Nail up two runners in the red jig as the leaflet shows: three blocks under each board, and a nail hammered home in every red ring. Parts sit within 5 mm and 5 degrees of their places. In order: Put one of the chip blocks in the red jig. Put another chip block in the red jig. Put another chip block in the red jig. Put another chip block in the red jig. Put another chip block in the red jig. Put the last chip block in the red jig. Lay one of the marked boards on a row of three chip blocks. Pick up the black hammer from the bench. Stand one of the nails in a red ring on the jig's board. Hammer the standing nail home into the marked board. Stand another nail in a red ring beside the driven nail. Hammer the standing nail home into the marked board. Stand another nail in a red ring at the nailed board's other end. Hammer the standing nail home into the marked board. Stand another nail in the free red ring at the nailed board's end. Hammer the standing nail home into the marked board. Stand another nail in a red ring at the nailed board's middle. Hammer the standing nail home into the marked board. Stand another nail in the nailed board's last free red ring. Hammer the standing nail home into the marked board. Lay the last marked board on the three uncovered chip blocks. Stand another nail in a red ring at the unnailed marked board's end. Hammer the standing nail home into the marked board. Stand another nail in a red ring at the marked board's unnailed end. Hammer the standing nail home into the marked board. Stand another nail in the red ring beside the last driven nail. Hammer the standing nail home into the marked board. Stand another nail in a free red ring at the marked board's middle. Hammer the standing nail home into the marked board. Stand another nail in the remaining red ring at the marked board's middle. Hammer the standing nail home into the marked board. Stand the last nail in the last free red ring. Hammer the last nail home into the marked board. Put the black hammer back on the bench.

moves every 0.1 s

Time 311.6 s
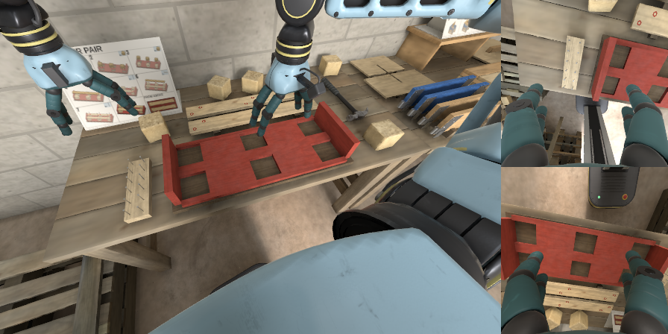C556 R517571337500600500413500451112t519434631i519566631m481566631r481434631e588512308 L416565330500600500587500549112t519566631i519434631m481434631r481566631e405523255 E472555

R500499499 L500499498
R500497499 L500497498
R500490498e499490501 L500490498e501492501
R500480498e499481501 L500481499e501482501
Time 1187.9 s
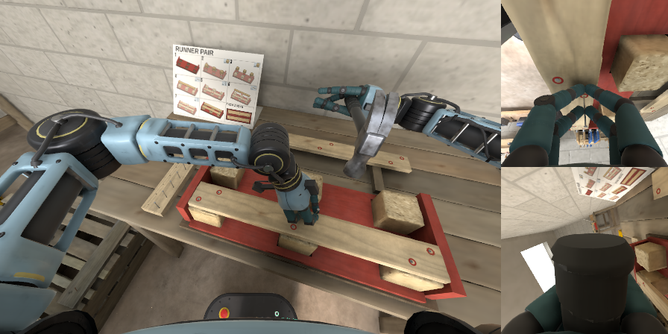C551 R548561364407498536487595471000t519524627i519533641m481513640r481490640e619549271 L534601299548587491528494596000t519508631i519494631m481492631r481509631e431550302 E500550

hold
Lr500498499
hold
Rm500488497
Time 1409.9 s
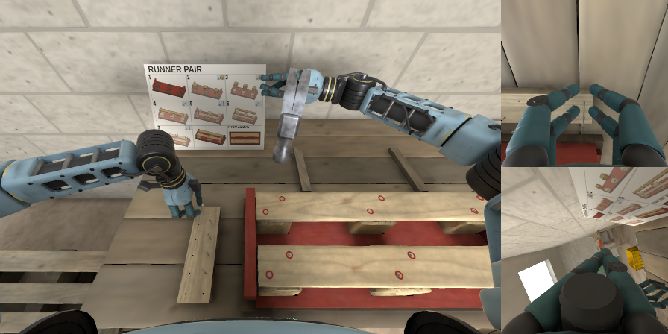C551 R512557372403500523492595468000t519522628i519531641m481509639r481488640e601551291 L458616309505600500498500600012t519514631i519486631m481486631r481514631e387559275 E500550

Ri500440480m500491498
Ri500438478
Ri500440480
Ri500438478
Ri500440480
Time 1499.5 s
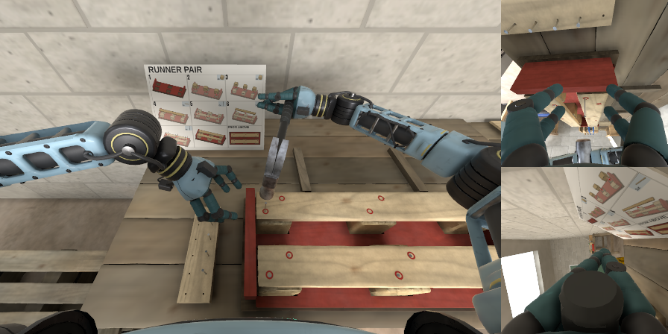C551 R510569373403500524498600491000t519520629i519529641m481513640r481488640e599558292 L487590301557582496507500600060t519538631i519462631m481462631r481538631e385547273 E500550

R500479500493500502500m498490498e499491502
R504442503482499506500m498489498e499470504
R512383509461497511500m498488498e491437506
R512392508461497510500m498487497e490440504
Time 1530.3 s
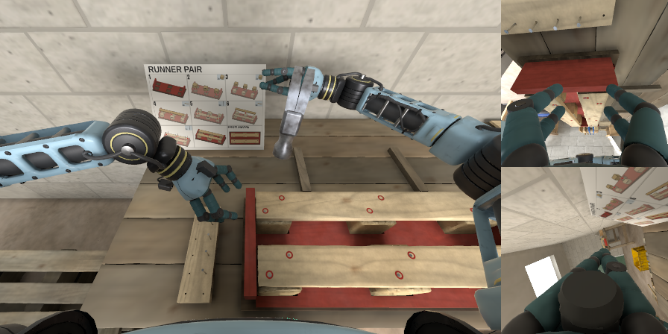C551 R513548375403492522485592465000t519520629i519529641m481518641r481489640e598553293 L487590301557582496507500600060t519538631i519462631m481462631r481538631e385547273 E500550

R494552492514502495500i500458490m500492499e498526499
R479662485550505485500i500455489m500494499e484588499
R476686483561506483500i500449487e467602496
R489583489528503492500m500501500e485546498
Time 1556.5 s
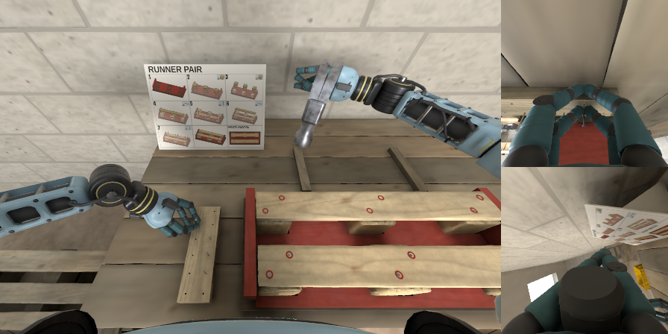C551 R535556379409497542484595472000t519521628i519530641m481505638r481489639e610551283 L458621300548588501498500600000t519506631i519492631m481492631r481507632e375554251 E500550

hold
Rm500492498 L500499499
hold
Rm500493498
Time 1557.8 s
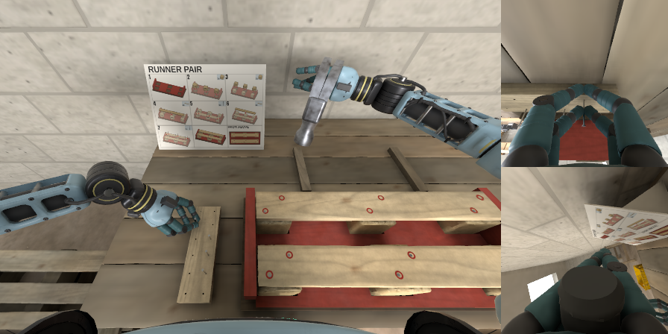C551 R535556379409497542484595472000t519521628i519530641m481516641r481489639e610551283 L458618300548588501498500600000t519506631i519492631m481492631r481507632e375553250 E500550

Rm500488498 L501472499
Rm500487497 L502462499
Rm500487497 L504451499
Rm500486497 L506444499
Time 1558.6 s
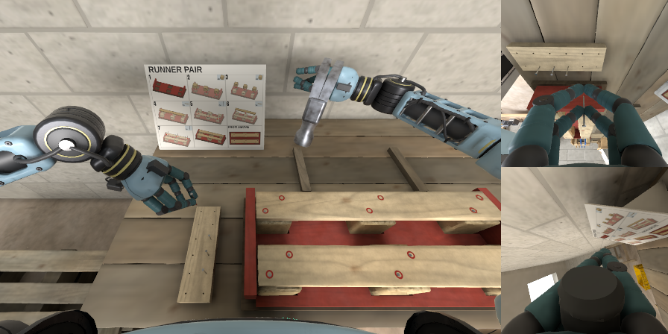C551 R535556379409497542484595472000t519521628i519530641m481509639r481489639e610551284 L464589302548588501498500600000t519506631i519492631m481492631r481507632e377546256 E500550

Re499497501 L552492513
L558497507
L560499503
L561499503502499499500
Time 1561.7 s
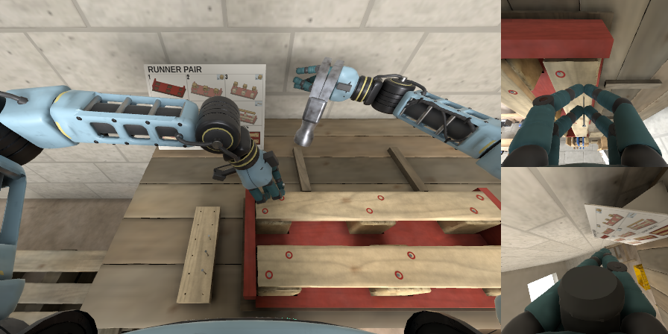C551 R535556379409497542484595472000t519521628i519530641m481512640r481489639e610551283 L513592309547588503498498600000t519506631i519492631m481492631r481507632e412536295 E500550

Re499497502
Rm500488497e498497502
Re499497502
Rm500488496e498497502 L500501499501500500500
Re499497503 L501503499
Rm500489497e498496501 L502505499
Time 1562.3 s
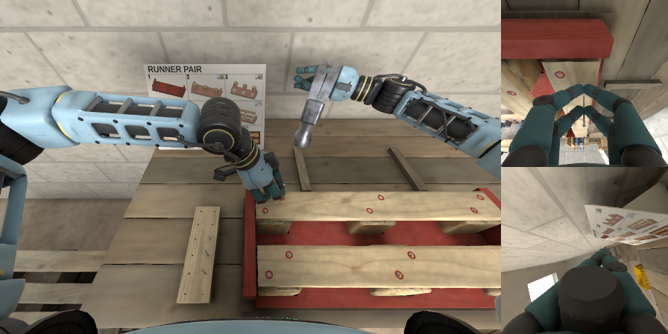C551 R535555379409497542484595472000t519521628i519530641m481507638r481489639e610551283 L514592309547588503498497600000t519506631i519492631m481492631r481507632e413536295 E500550

Rm500489497e498496503 L502506499
Re498496503 L501507499
L500506499
hold
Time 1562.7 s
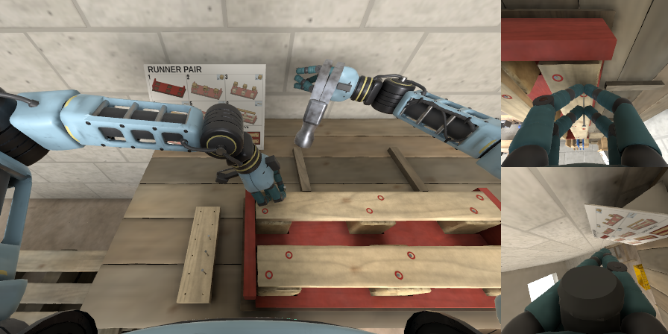C551 R535556379409497542484595472000t519521628i519530641m481506638r481489639e610551283 L515595309547588503498497600000t519506631i519492631m481492631r481507632e414537295 E500550

Rm500491498
hold
Rm500491498
Rm500492498
Rm500492498
Rm500492498
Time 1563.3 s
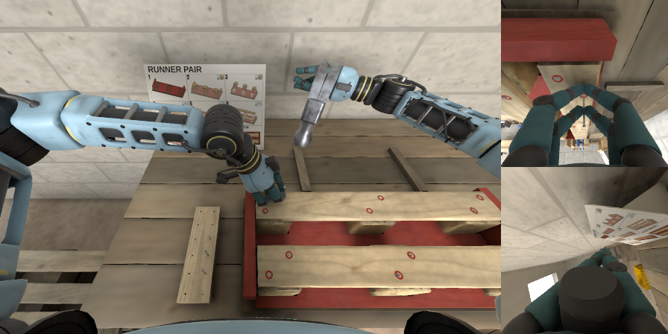C551 R535556379409497542484595472000t519521628i519530641m481510639r481489639e610551283 L515595309547588504498497600000t519506631i519492631m481492631r481507632e414537295 E500550

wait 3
R499501499495499500500
R499515501498499497500e495502505
R496573503516500488500e488532510
R494618503531502481500m500491498e480558511
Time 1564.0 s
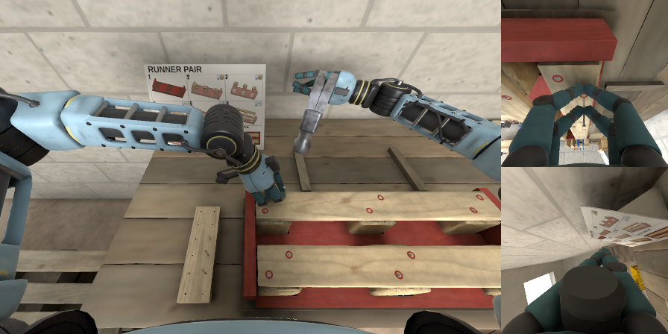C551 R535563380409499541489597478000t519521628i519530641m481509639r481489639e609554285 L515595309547588504498497600000t519506631i519492631m481492631r481507632e414537296 E500550

R496566500515501490500e490532506
R501471497487501505500e505483499
R503414494473500512500m500497500e513453496 L499499498
R503420494474499511500e508458497 Lm500505498
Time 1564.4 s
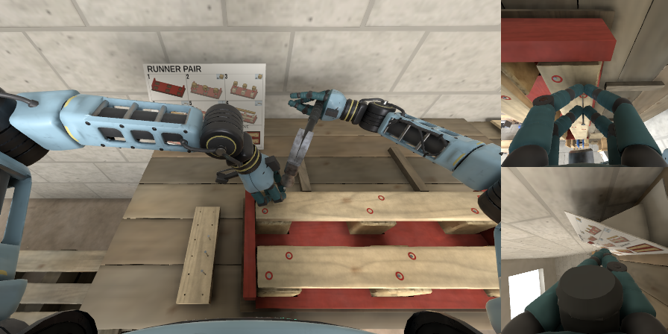C551 R535568380409499542491598483000t519521628i519530641m481511640r481489639e608556284 L514595309547588503498497600000t519506631i519492631m481491632r481506631e413537295 E500550

R501453496481499507500m500492499e502475500
Rm500494499e498489502
Rm500493499e498495502 Lr500496498
hold
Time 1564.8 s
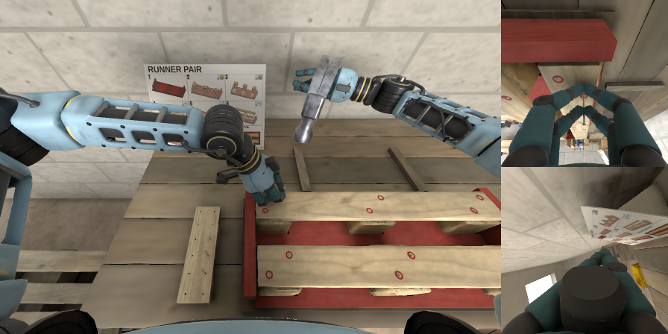C551 R536557380409500541486595470000t519521628i519530641m481514640r481489639e609551284 L514595309547588503498497600000t519506631i519492631m481492631r481507632e414537295 E500550

R499498498
R499510498499500499500
R497567501517501490500e491534506
R495615501532502482500e482557510
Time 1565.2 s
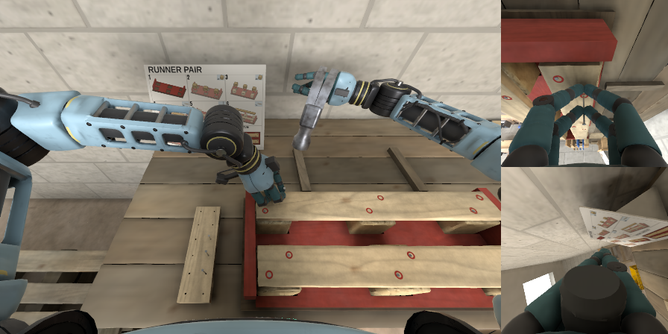C551 R535563380409499541489597477000t519521628i519530641m481513640r481489639e609554284 L514595309547588504498497600000t519506631i519492631m481492631r481507632e414537296 E500550

R497565500516501490500m500491498e490532506
R501471497488500505500m500491498e505482497
R502413494472499512500m500492498e512454496
R502419493474500511500e509458496
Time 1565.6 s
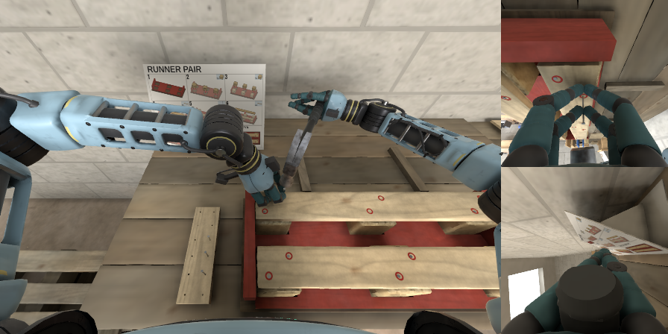C551 R535569380409499542492598484000t519521628i519530641m481513640r481489639e608557284 L514595309547588503498497600000t519506631i519492631m481491631r481506631e413537295 E500550

R501453496481500507500m500488497e503475499
R501480499m499490497e500488502
Re498497503
Rm499491498e497498502
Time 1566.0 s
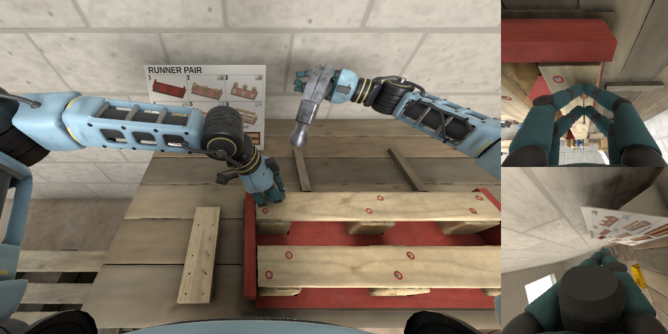C551 R536558379409500542487595471000t519521628i519530641m481508639r481489639e610551283 L514596309547588504498497600000t519506631i519492631m481492631r481507631e414537296 E500550

Rm500490497
hold
R499510499499500499500m499491498
R496568501517500490500m499495499e490533507
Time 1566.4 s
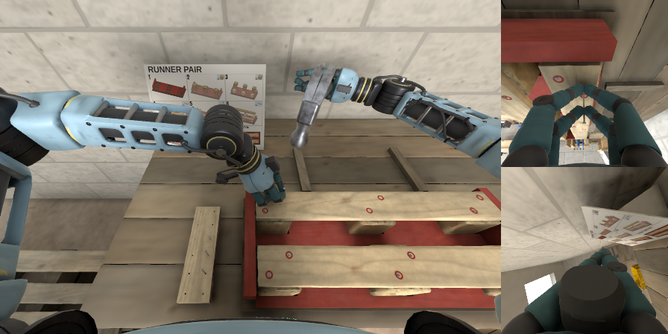C551 R536558379409499542487595472000t519521628i519530641m481506638r481489639e610551283 L514595309547588504498497600000t519506631i519492631m481492631r481507631e414537295 E500550

R493615502531501483500e480557511
R496565500515501491500e490530506
R501471497488500505500e504484499
R502414494473500512500m499498500e513454495
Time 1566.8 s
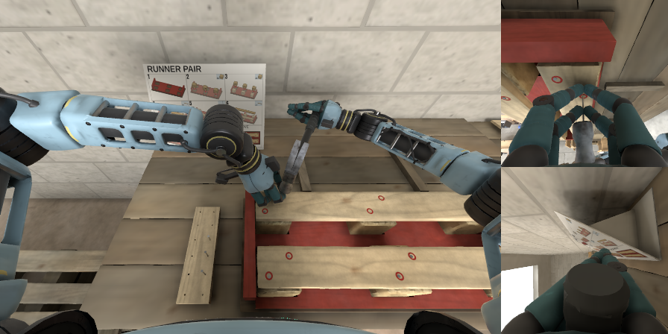C551 R535578380409500541496600491000t519521628i519530641m481507639r481490639e607561284 L514595309547588503498497600000t519506631i519492631m481491632r481506631e413536295 E500550

R502420493474500511500m499497500e509459496
R501453496481500507500e503475499
Re498489501
Rm499494499
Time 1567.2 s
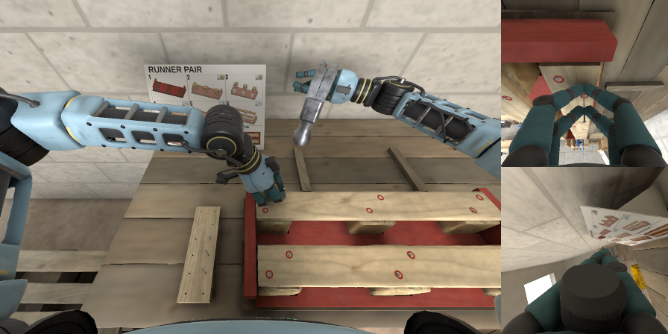C551 R536558379409500541487595471000t519521628i519530641m481514640r481490639e610551284 L515595309547588504498497600000t519506631i519492631m481492631r481507632e414537296 E500550

Rm499492499
hold
hold
Rm499490498 Lt500501500i500500499m500501499r500499499
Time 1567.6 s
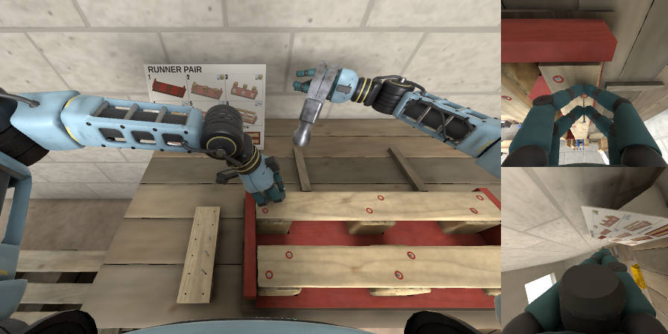C551 R536558379409499541487595472000t519521628i519530641m481515641r481490639e610551283 L514595309547588504498497600000t519506631i519492631m481492631r481507631e414537295 E500550

Lt500505500i500496500m500497499r500504499
Rm499489498 Lt500508500i500494500m500495500r500507500
Rm499488497 Lm500495500r500507500
Rm499487497 Lr500504500
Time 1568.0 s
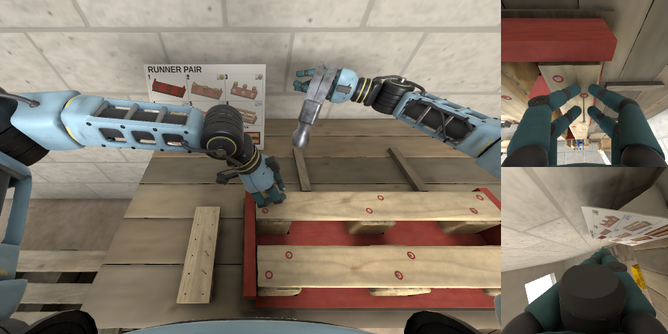C551 R536558379409499541486595472000t519521628i519530641m481512640r481490639e610551283 L514595309547588504498497600010t519513631i519487631m481487631r481513631e414537295 E500550

L497499499t500506500i500494500m500494500r500506500
Rm499489497 L487497498t500517500i500483500m500483500r500517500
L475493498500500498500t500523500i500477500m500476500r500524500
R498501498497500500500 L459488498499500492500i500481500
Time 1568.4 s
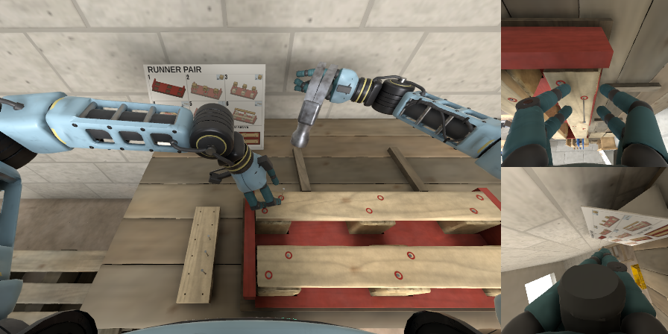C551 R536558379409499541486595472000t519521628i519530641m481508639r481490639e609551283 L509594309548588504498497600046t519532631i519470631m481470631r481531632e410537294 E500550

R497504499499500499500m499490497 L452485499497500488500
R496511500503500497500 L462488499497500489500
R496517500507500496500e495508506 L480493499
R498524501510501495500e495512505
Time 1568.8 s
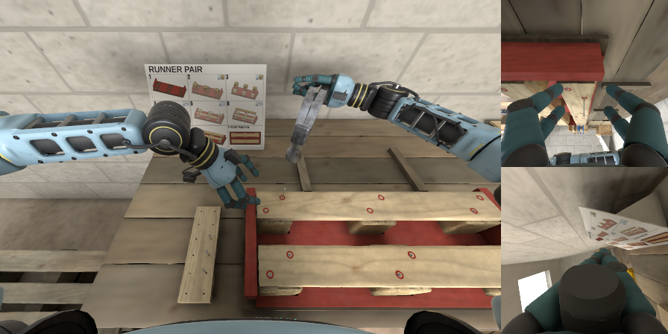C551 R535562380409499541490598482000t519521628i519530641m481506638r481490639e610553284 L499590309558582502498499600059t519538631i519463631m481462631r481538631e395541284 E500550

R499524501510501495500e495515504
R499516500505501497500e496508504
R498507498m499493499e497504504 L499500498
Re499497502
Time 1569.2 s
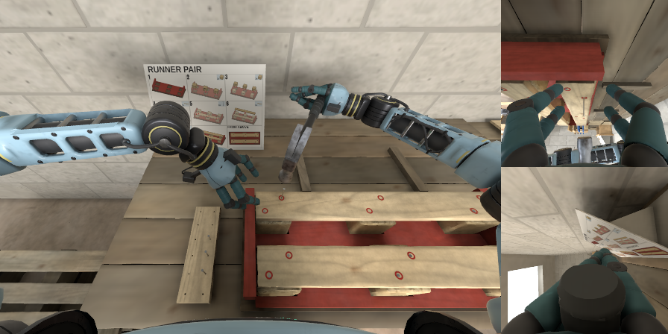C551 R535568380409497542494600494000t519521628i519530641m481509639r481490639e608558285 L498590309557582501498500600059t519538631i519462631m481462631r481538631e394542283 E500550

Rm499493499
Rm499494499
Rm499494499
hold
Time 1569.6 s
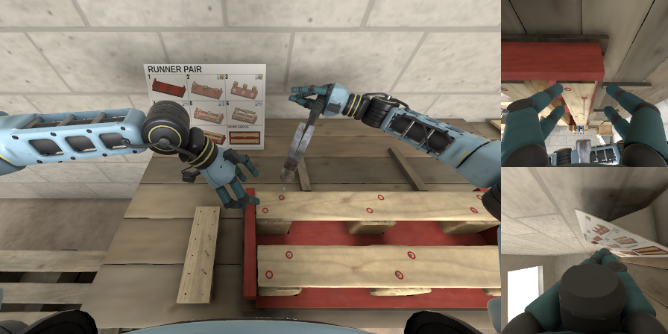C551 R535568380409497542494600493000t519521628i519530641m481515641r481490639e608557285 L498590309557582501498500600059t519538631i519462631m481462631r481538631e394542283 E500550

hold
R498497498
Rm499490498
hold
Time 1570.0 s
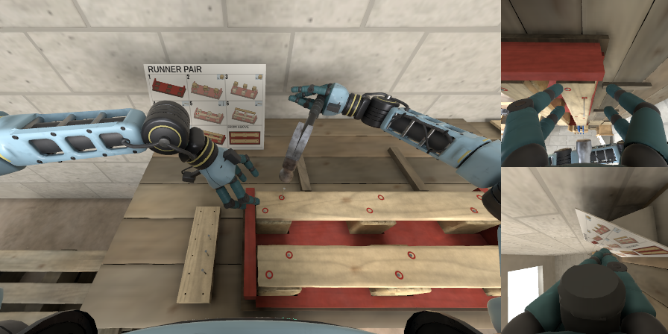C551 R535568380409497542494600493000t519521628i519530641m481514640r481490639e608557285 L498590309557582501498500600059t519538631i519462631m481462631r481538631e394542283 E500550

R499498498m499489498
Rm499488497
Rm499487497
hold
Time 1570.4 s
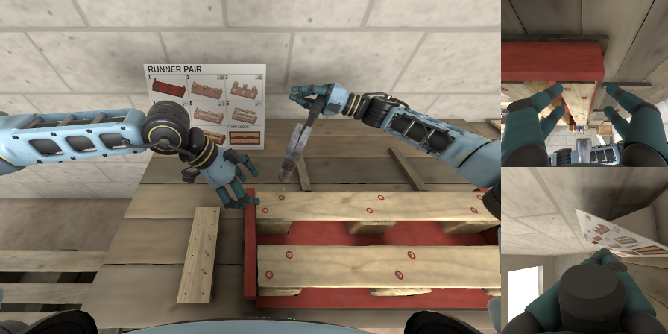C551 R535568380409498542494600493000t519521628i519530641m481511640r481490639e608557284 L498590309557582501498500600059t519538631i519462631m481462631r481538631e394542283 E500550

R498476495491499504500m499488497
R497437490485499512500
R495460493494500509500e503492498
R492549504519501494500e484532511
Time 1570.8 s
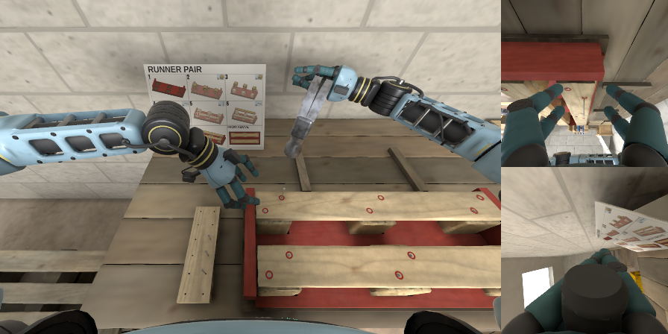C551 R534554378410492542486598487000t519521628i519530641m481508639r481489639e610553283 L498590309557582501498500600059t519538631i519462631m481462631r481538631e394542283 E500550

R492609512531503485500e470557519
R495594512525503487500r500502500e474547514
R500504501498501500500m499496499r500501500e499501502 L500500501
R504403485469498514500m500501500r500499500e524450489
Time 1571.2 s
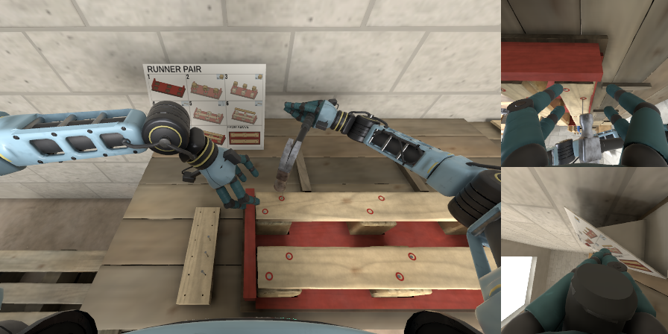C551 R532577381409492542495600508000t519521628i519530641m481502638r481488640e603567286 L498590309557582501498500600059t519538631i519462631m481462631r481538631e394542282 E500550

R504407483472498513500m500503501r500502500e523454488
R499509497503501498500m500504501e495506505
R495591510524502487500i500456489e472545517
R496590513523502487500i500453488e473545516
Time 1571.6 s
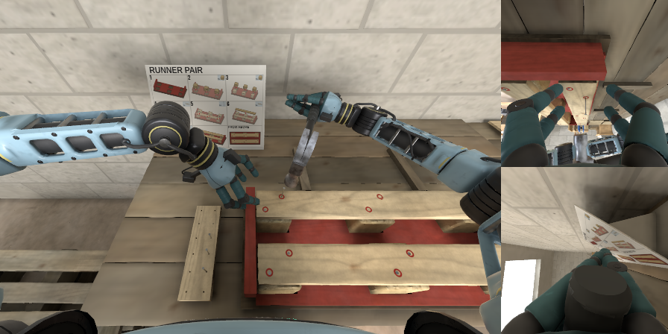C551 R533578382409492541496599511000t519522628i519531641m481509639r481489640e605563287 L498590309557582502498499600059t519538631i519462631m481462631r481538631e394542284 E500550

R500505502500501500500i500451487e499503501
R504403486470499513500i500448486m500501500r500499500e526450486
R503407484473499512500i500444483e523455489
R498509498504501498500r500500499e495506503
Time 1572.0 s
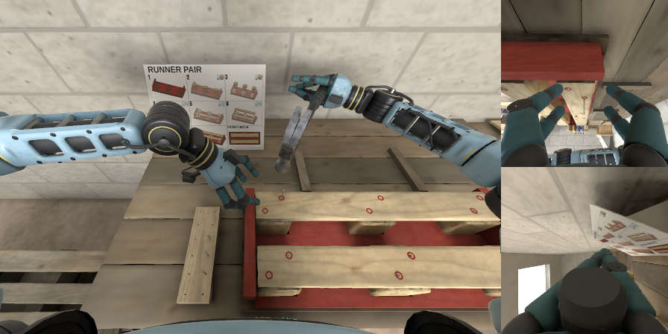C551 R533559379409492542488599492000t519521628i519530641m481515640r481489640e609557285 L498590309557582502498499600059t519538631i519462631m481462631r481538631e394542284 E500550

R495591510524503487500i500456490m500496499r500501500e473545516
R496590513524503488500m500496499e473544516
R500505501500501500500i500451487m500498500e499502502
R504403485470498514500i500448486r500499500e525451488
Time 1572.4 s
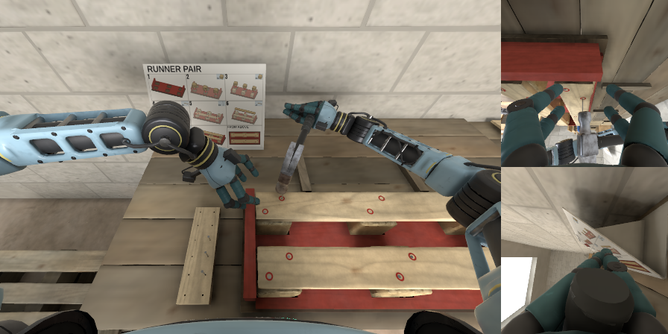C551 R533578381410492542495600508000t519522628i519532641m481511640r481489640e603567286 L498590309557582501498500600059t519538631i519462631m481462631r481538631e394542282 E500550

R504407483473497513500i500446484r500501499e523454488
R499508498504500498500i500444483e494506504
R496590510523502486500i500443481m500494499e472545517
R496590513523502487500i500443482m500497499e472545516
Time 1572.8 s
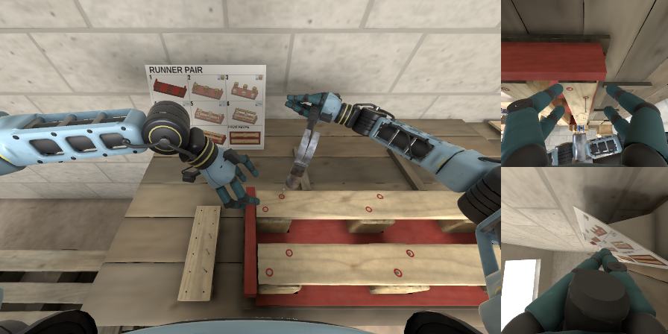C551 R533579382409492541496599511000t519521628i519530641m481511640r481490639e605564287 L498590309557582502498500600059t519538631i519462631m481462631r481538631e394542284 E500550

R500505502499501500500i500440479e499503501
R503403486471499514500i500441480r500501500e526450487
R503407483473499512500i500439478e525454487
R499509497504501497500i500441480e495506504
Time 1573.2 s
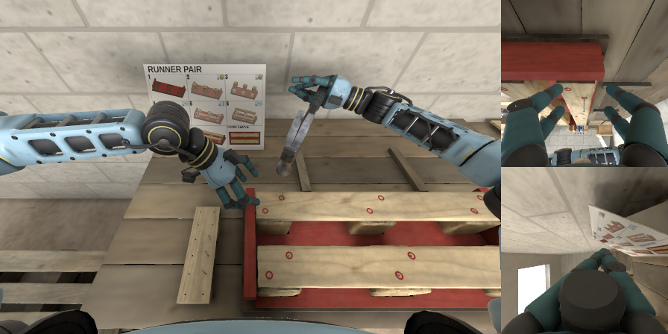C551 R534560380410491542488599494000t519520629i519529641m481516640r481490639e609557284 L498590309557582501498500600059t519538631i519462631m481462631r481538631e394542283 E500550

R496591510523503487500i500451486m500496500r500500501e472545517
R496591513523502488500i500449485m500497500e472545515
R500529503503501496500i500446483m500499500e494511503
R504468490481500501500i500444482r500498500e517472493
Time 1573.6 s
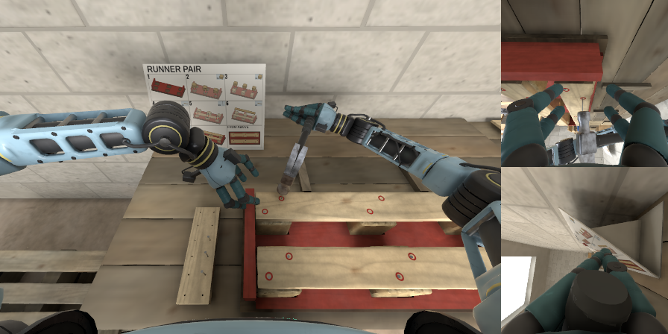C551 R533583382409494541497600509000t519521628i519531641m481511640r481488640e602568287 L498590309557582501498500600059t519538631i519462631m481462631r481538631e394542282 E500550

R505449485474500503500r500502499e523461488
R505461489481500502500i500440479r500499500e514472493
Ri500441480r500501500e503487500
Ri500439478m500495499
